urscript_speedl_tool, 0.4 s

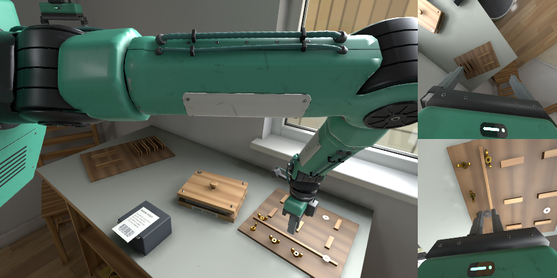R 260 541 507, 0 100 0, 66 0 75, 19. L -470 73 853, 0 100 0, -100 0 -1, 110. Base. Camera 614, 1 45 90, 100 -1 0

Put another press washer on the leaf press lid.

speedl(in_tool([0.215, -0.053, -0.043, 0.00, 0.00, 0.00]), a=5) # right
rq_move(215) # right
speedl(in_tool([-0.002, 0.000, 0.001, 0.00, 0.00, 0.00]), a=5) # left
rq_move(0) # left
set_base([0.000, 0.000, 0.000])
